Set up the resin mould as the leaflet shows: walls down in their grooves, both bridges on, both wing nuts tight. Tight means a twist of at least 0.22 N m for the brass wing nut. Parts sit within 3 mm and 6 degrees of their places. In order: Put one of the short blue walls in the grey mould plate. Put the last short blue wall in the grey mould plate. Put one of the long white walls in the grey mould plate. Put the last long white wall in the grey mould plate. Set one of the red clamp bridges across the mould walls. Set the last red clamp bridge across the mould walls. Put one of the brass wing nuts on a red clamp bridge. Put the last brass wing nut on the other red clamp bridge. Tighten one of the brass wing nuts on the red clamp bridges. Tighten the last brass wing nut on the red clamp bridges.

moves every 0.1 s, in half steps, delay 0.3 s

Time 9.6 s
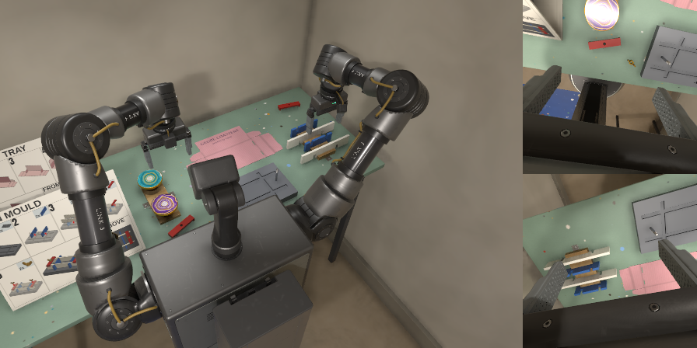C548 R559719497500600500413500451110e589642440 L438717454500600500587500549110e411638393

hold
B500500497
B500500488
B500500475
R504500499 B500500461
B500500451
R506500498 L504500500 B500500441
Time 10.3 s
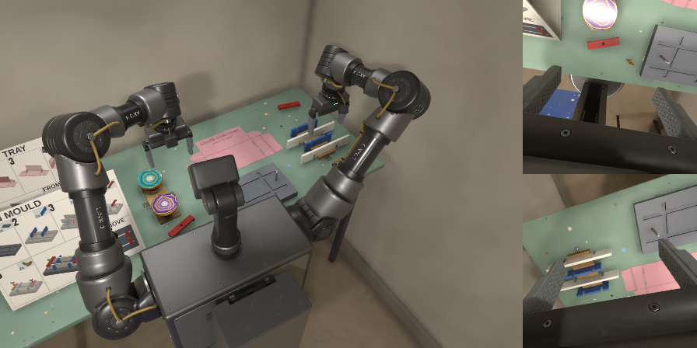C548 R562719496500600500412500453110e590642439 L440717455500600500588500547110e412638394

B500500433
L502498499 B500500426
B500500421
R501500497 B500500421
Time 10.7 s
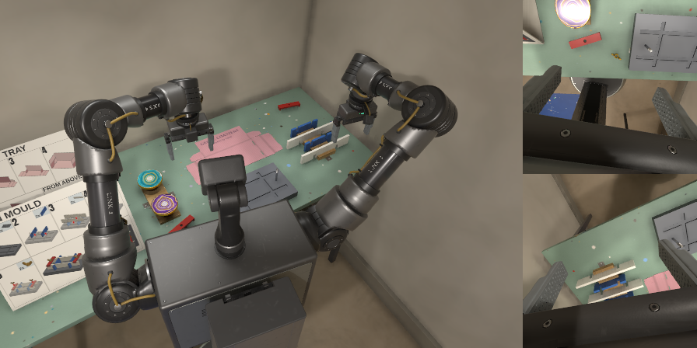C548 R583719484500600500406500466110e601642425 L456717462500600500594500534110e418638404

R501500497 B500500419
B500500420
B500500426
B500500432
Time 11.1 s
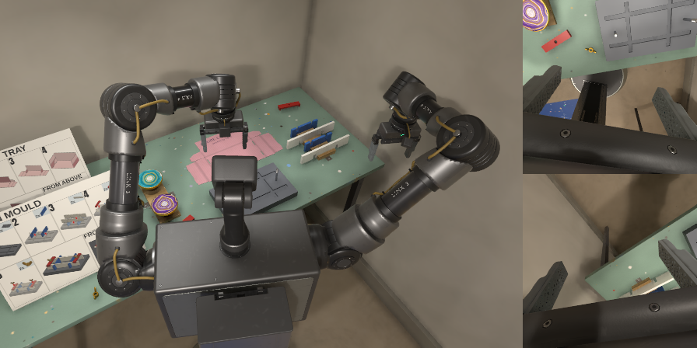C548 R610719460500600500401500489110e614642400 L482717468500600500599500511110e431638419

B500500439
B500500449
B500500460
R497500503 L496500501 B500500472
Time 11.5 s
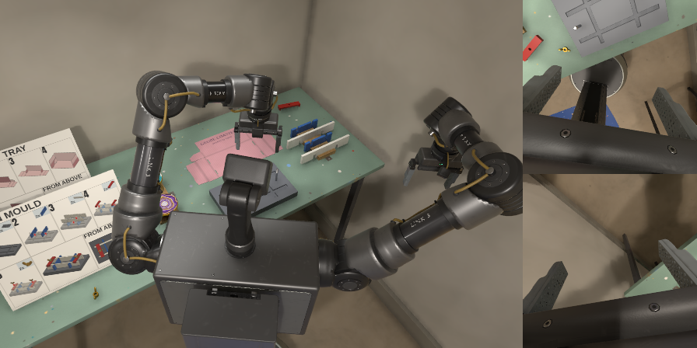C548 R630719433500600500400500510110e621642372 L506717467500600500600500490110e447638431

B500500484
R496498506 L494502502 B504500499
B514500514
B529501529
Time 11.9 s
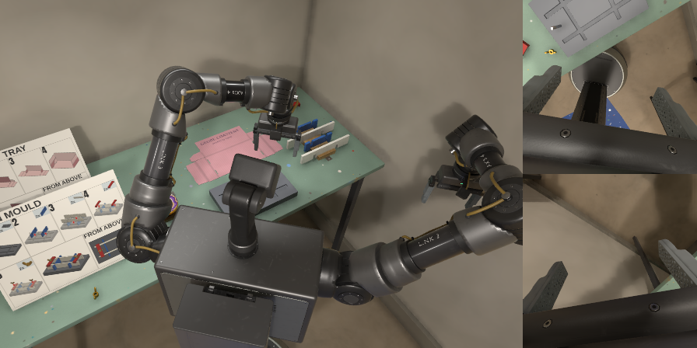C548 R638719417500600500402500520110e622642356 L518717465500600500598500480110e457638436

B543502542
R500504517 L499506515 B554502551
L497504514 B559503555
R496500506 B559503556
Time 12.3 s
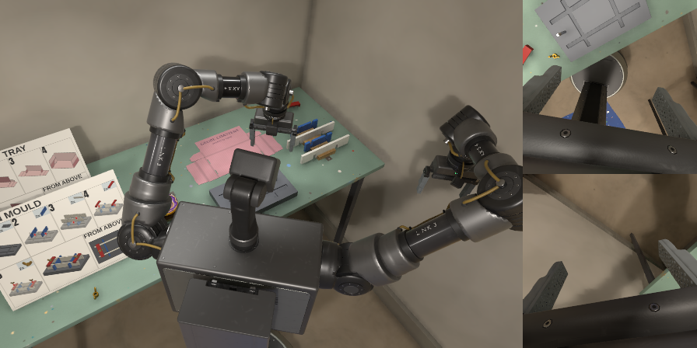C548 R635718431500600501401500515110e623642366 L514716472500600501599500485110e455638441

B555503553
B547502543
B535501532
R503498492 L503498492 B520501518
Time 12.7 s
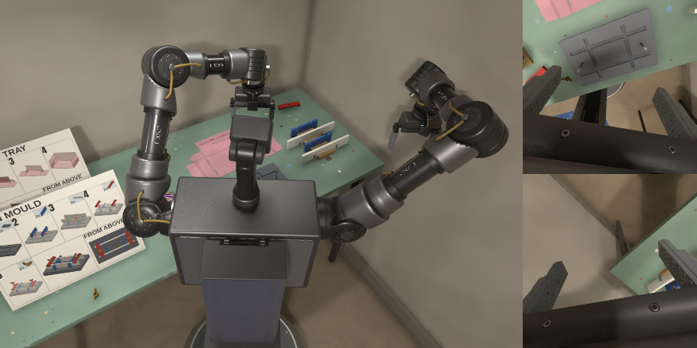C548 R624719480500600500400500499110e622642410 L497717501500600500600500501110e445638457

hold
R505496485
hold
hold
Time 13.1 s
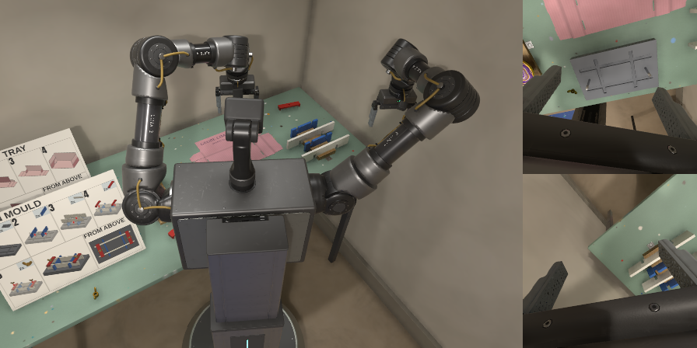C548 R615719503500600499400500491110e619642438 L487717514500600499600500509110e437638467

hold
hold
hold
hold
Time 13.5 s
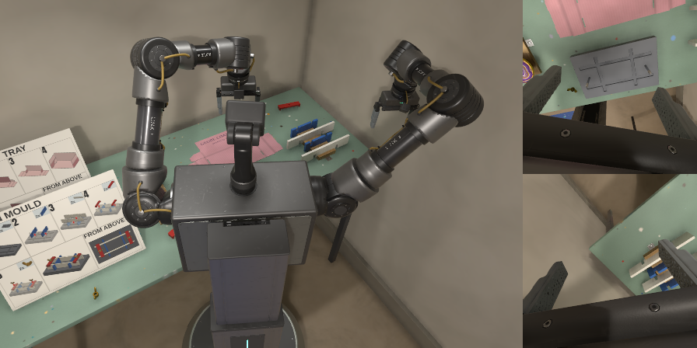C548 R615718501500600500400500491110e619642437 L488717511500600500600500509110e438638467

hold
R502500499
R504504499501498502500
R510506492501494504500
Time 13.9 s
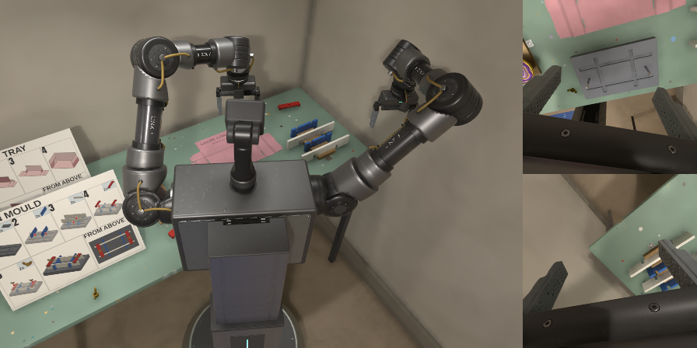C548 R615719501500600500400500491110e619642437 L487717512500600500600500509110e437638467

R517510483502492506500
R524516478503488507500
R525522476504484511500
R526528473505480513500
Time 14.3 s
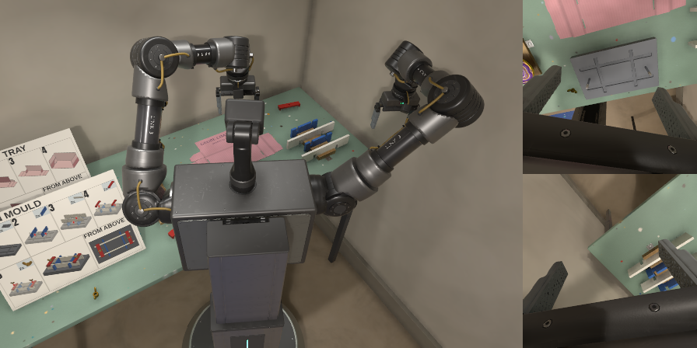C548 R616719500498600501401499489110e620642436 L487717512500600500600500509110e437638467

R525534471508478514500
R525544469508474516500
R518552468510468520500
R510560470512464521500
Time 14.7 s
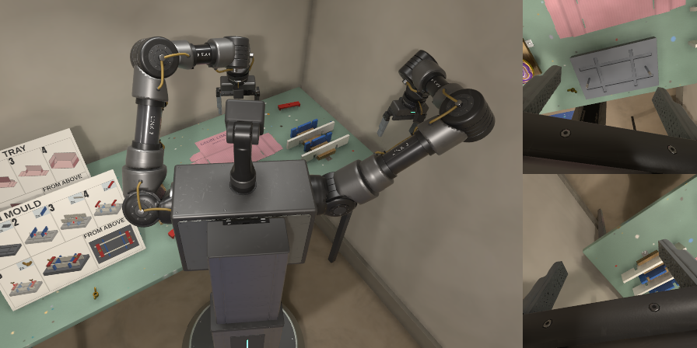C548 R622724495490599503403491477110e627648430 L487717512500600500600500509110e437638467

R501570474515458522500e556584466
R488576479517452521500e555594475
R473580487519446523500e550600485
R459584494524442525500e545606496
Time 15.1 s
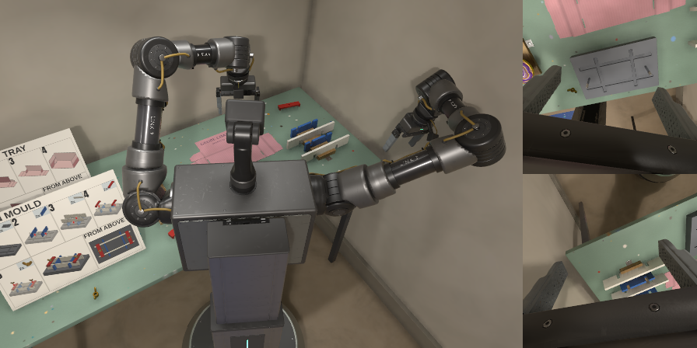C548 R625735489476597507413481455110e637659422 L487717512500600500600500509110e437638467

R442584501527436526500e541612508
R424580508531430525500e535612523
R411574515535426523500e526610539
R399566521539420524500e518608557
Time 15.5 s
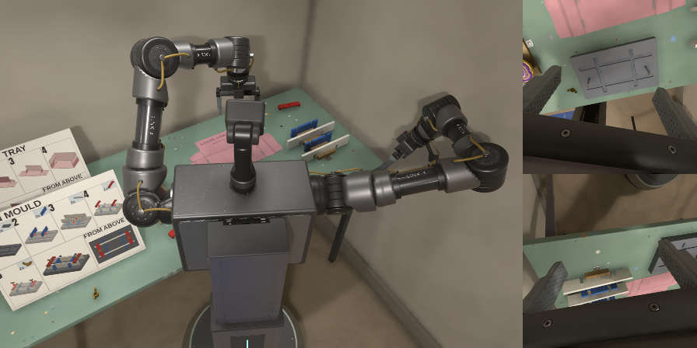C548 R619751487457590508439478424110e647679418 L487717512500600500600500509110e437638467

R387554524543416522500e509600574
R379544525546414521500e498584584
R374534524550412519500e490572596
R375526520551408517500e478556605
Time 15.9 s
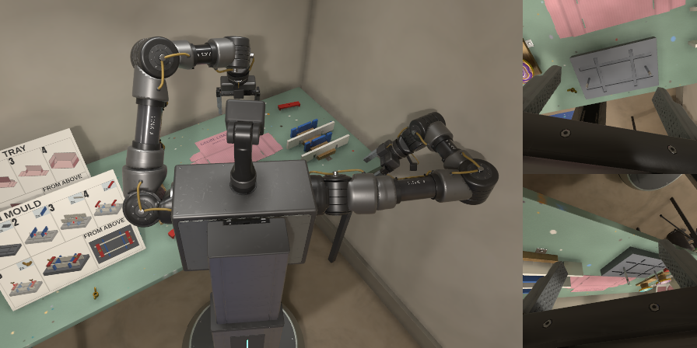C548 R601766490440580501490494401110e653701425 L487717512500600500600500509110e437638467

R378516517553406516500e467536611
R385506512554404513500e459516616
R394500504554406512500e456498613
R408498501552406508500e448480612
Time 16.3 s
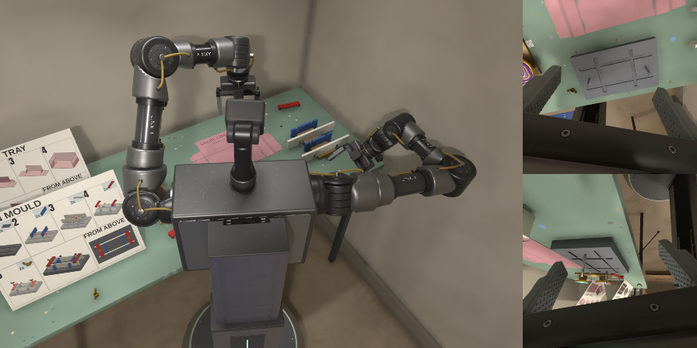C548 R576772494433573487547528417110e651717444 L487717512500600500600500509110e437638467

R424494497552408506500e447464602
R437492496548410503500e438448594
R451492495545412500500e434440585
R467494498542416497500e433430573
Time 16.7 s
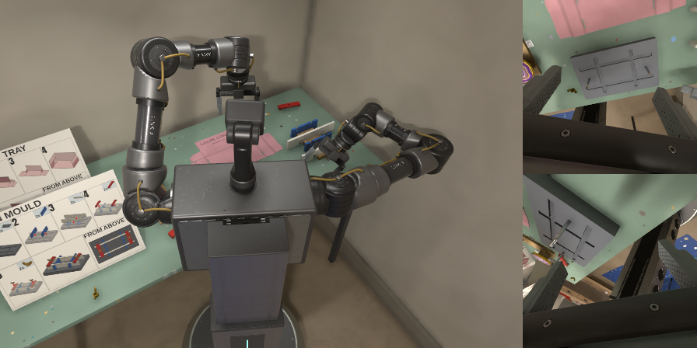C548 R556773495442576472581554477110e642717467 L487717512500600500600500509110e437638467

R479492502536418495500e436422563
R492490501533424492500e438420550
R501488504528430489500e438418539
R509488507525436488500e440418527
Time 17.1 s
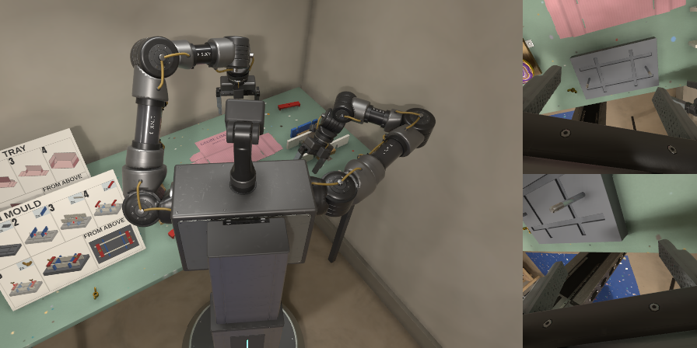C548 R547772495461586467575551543110e629706484 L487717512500600500600500509110e437638467

R514488510521440488500e443422520
R519486510518448487500e449428511
R521484511516454485500e453436507
R521484511514460486500e458442501
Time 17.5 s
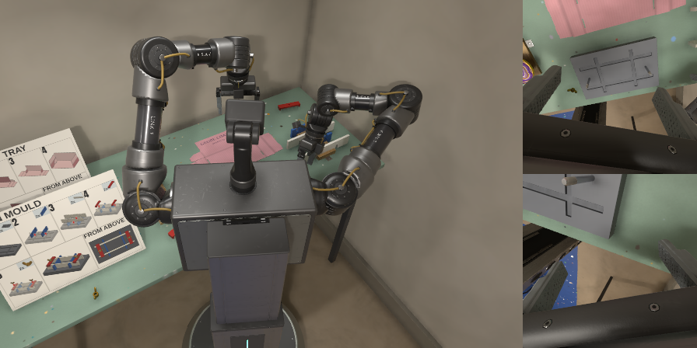C548 R548769496483594471548534581110e617690492 L487717512500600500600500509110e437638467

R521484509510468488500e463450499
R518486508506474489500e471460498
R515490507505480492500e478468498
R510494505502488495500e483476496
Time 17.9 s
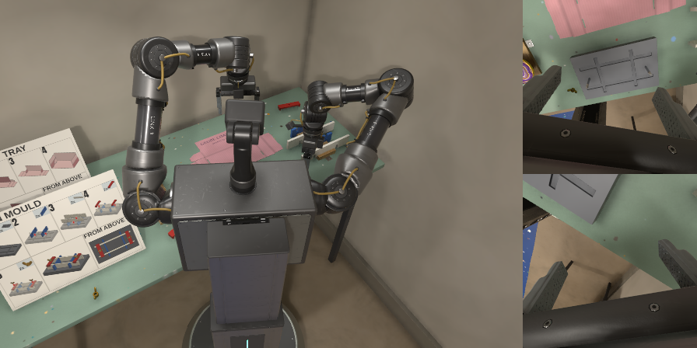C548 R552766498500598478522521595110e608677494 L487717512500600500600500509110e437638467

R505496502501494497500e490488497
hold
hold
R503506525502488495460 L476498509500494500460
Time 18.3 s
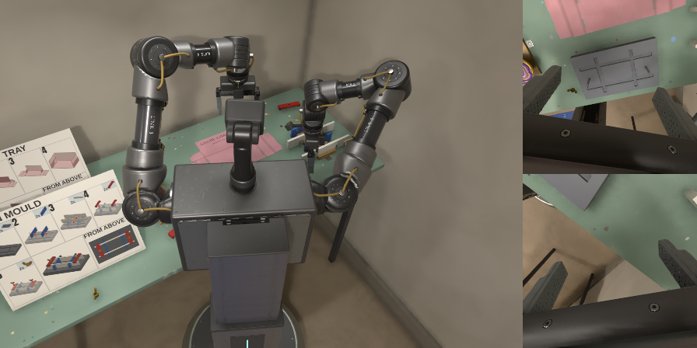C548 R555765499507598481512518598110e603670493 L487717512500600500600500509110e437638467

R506514555505476492460 L450498519500486500460
R508524593510462486460 L412496523500476500460
R510530616514454482460 L388496519500472500460
R511532631519446482460e424510537 L374492501500468500467
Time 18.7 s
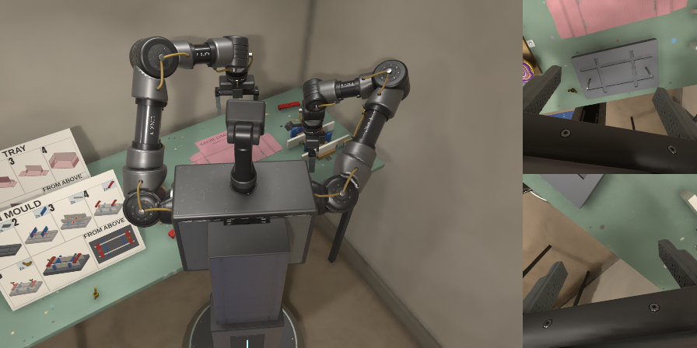C548 R556765502510598483506517598106e601669493 L485716513500600500599500511104e437638467

R514532632520444484460e433514532 L373490482500468500500
R514530625520446486500 L373488465500466500500
R511526612519454488500 L375490460500468500500
R507520585516466492500 L377494457498468501500
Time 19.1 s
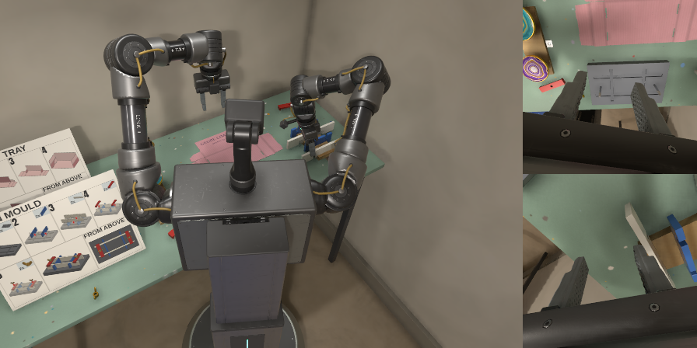C548 R557771525524597497476509597048e589671501 L463716515500600500595500530050e422637466

R505514558512476493500 L377498457499468503500
R503506531507486497500e500514506 L387504456499468503500
L401508459501472502500e414522460
L428508468500480500500e432524474
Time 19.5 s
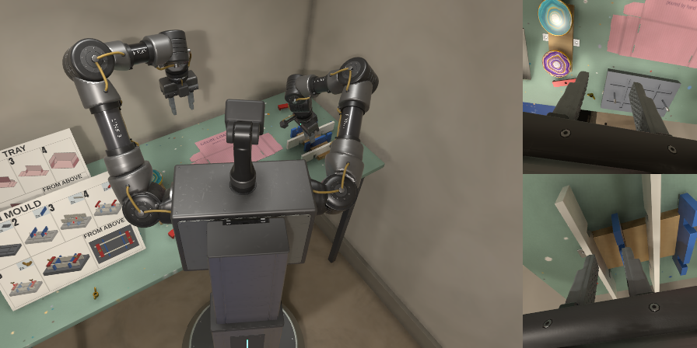C548 R559776545529595515450502587030e580675505 L438714507501600500586499551050e400636457

L454506479498488501500e458518484
L477504491
hold
hold
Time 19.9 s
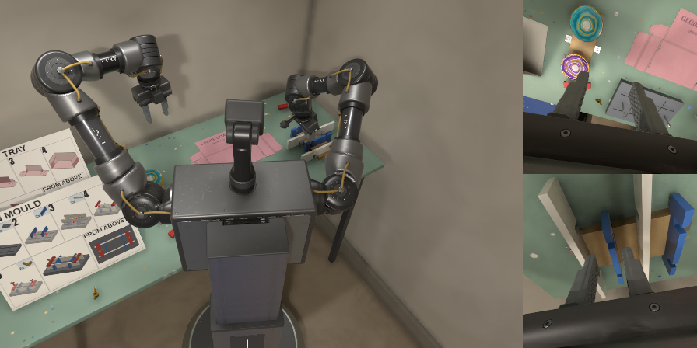C548 R559776547529594518446500584030e580677506 L420715500501600500576499565050e383640449

hold
hold
R498504501
R500508500
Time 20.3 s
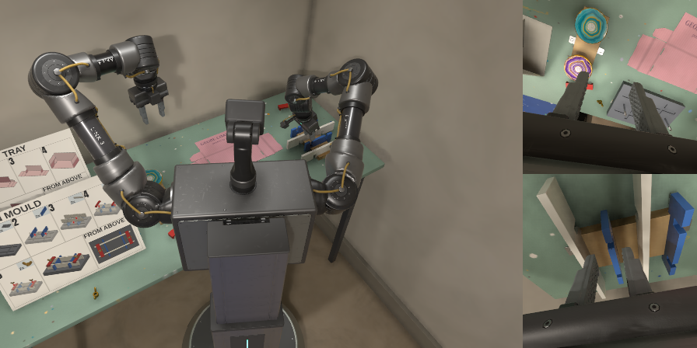C548 R560777548529594518447500585030e581677506 L419716499500600500575500566050e381641448

R502520499
R502528499
R500536500
R498538501e502534512
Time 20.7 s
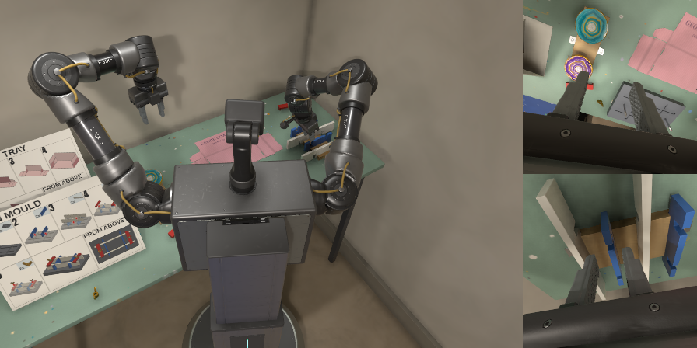C548 R559778548529594518447500585030e580678506 L419716499500600500575500566050e381641448

R500540500e511546513
R502538499
R500536500
R500530500
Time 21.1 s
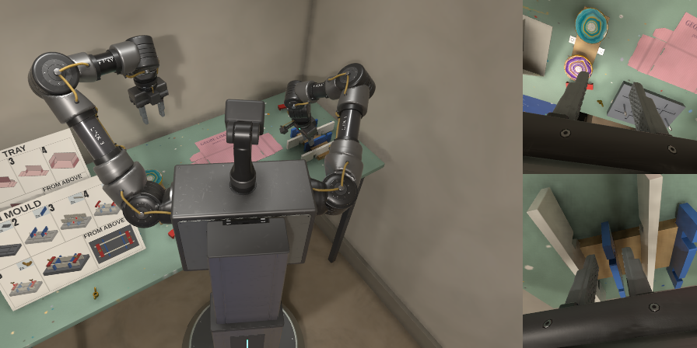C548 R559785548529594518447500585030e580683508 L419716499500600500575500566050e381641448

R499518498
R499508498
hold
hold
